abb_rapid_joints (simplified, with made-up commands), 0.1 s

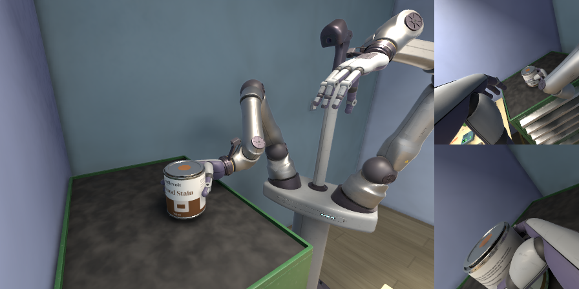R joints -16 34 107 48 -59 35, 663 -221 75, 94 27 -22, 28 -96 1, 102, tips 16 -11 135, 28 108 138, 5 106 139, -17 107 134. L joints -51 -2 99 -33 56 37, 384 66 289, 12 -18 -98, -92 34 -18, 106, tips 17 20 132, 29 -123 132, 5 -124 133, -18 -124 129. Camera 993 139 343, -76 -58 -29, -61 80 1
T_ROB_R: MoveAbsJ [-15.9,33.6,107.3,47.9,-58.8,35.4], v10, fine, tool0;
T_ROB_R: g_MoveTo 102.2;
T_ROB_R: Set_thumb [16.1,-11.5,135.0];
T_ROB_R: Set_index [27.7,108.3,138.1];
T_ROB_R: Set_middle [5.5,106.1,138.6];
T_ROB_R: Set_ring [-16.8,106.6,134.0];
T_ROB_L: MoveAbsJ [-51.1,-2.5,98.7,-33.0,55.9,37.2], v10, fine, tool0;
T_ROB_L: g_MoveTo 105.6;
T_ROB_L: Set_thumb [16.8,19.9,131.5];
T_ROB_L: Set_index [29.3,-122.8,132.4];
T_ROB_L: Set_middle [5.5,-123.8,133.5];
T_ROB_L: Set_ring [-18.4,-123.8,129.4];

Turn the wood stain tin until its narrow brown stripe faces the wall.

T_ROB_R: MoveAbsJ [-16.4,30.3,114.4,38.6,-55.4,41.1], v400, fine, tool0;
T_ROB_R: g_MoveTo 87.2;
T_ROB_R: Set_thumb [21.0,14.7,139.0];
T_ROB_R: Set_index [25.8,88.2,140.9];
T_ROB_R: Set_middle [5.5,101.5,138.9];
T_ROB_R: Set_ring [-16.8,99.0,134.9];
T_ROB_L: MoveAbsJ [-51.2,-2.5,98.8,-33.2,55.9,37.3], v10, fine, tool0;
T_ROB_L: Set_thumb [16.7,20.2,131.4];
T_ROB_L: Set_index [29.1,-122.8,133.1];
T_ROB_L: Set_middle [5.5,-124.2,133.4];
T_ROB_L: Set_ring [-18.9,-124.1,129.6];
